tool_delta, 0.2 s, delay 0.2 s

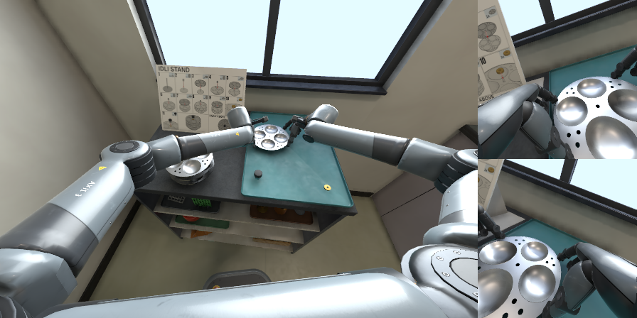R 232 514 574, -30 95 1, 10 2 99, 61, tips 14 -5 123, 29 101 125, 6 44 70, -13 40 62. L 65 520 577, 31 95 2, 11 -2 -99, 67, tips 15 12 122, 28 -100 125, 6 -43 69, -13 -41 62. Base. Head -5 50. Camera 545, 0 77 64, 100 0 0

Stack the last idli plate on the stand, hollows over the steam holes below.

R515497473500500500485t503504501i500496501m500500500r500500500 L510503472500500501485t502497501i500500500m500500500r500500500 B500500500
